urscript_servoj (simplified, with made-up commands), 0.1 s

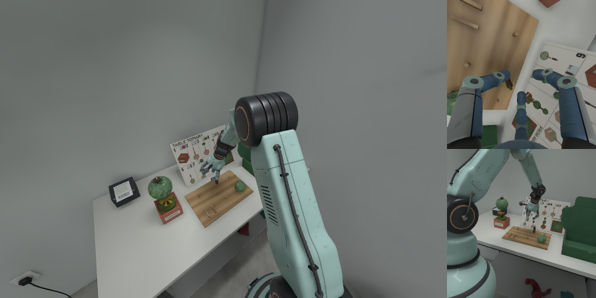R joints 18 30 100 34 37 -39, 538 -98 139, 26 23 -94, 96 -12 24, 45, tips 0 -31 147, 26 15 147, -27 16 147. Torso joints 283. Base. Camera 43 160 747, 64 -45 -62, -57 -82 0
servoj([0.3100, 0.5320, 1.7431, 0.5965, 0.6413, -0.6779])
rq_move(174)
set_thumb([0.000, -0.031, 0.147])
set_index([0.026, 0.015, 0.147])
set_middle([-0.027, 0.016, 0.147])
set_torso([0.283])
set_base([0.000, 0.000, 0.0000])

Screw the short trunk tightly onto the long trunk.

servoj([0.2910, 0.6172, 1.5850, 0.3126, 0.7576, -0.6758])
rq_move(173)
set_index([0.027, 0.015, 0.147])
